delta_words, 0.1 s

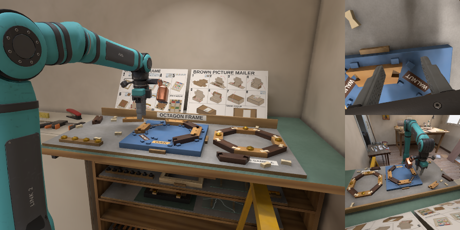R -137 252 930, 0 100 -1, 14 1 99, 57. Base. Camera 338, 0 26 96, 100 -1 0

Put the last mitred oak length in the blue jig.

R left 27 down 1 away 60 ccw 6 close 11 B500500500
